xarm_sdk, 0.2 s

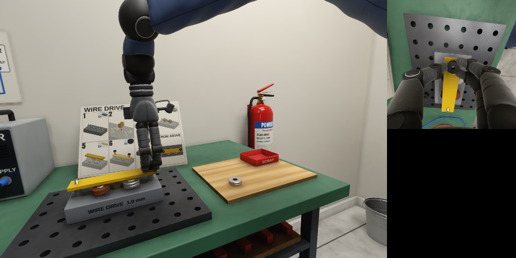R 604 -579 95, 0 0 -100, -52 86 0, 17, tips 0 -19 176, 15 20 178, -15 20 178. Base. Camera 408 -115 266, 14 -97 -18, -99 -13 -6
arm.set_servo_cartesian([603.8, -579.3, 94.6, 179.9, 0.1, -148.8])
arm.set_gripper_position(94)
arm.move_thumb(0.0, -19.4, 175.7)
arm.move_index(15.2, 20.0, 177.8)
arm.move_middle(-15.2, 19.9, 177.6)
base.move(0.0, 0.0, 0.0)

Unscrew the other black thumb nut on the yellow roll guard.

arm.set_servo_cartesian([604.8, -578.1, 95.0, 179.8, 0.1, -123.2])
arm.set_gripper_position(10)
arm.move_thumb(0.0, 4.7, 164.7)
arm.move_index(15.2, -0.4, 169.8)
arm.move_middle(-15.2, 0.0, 170.6)
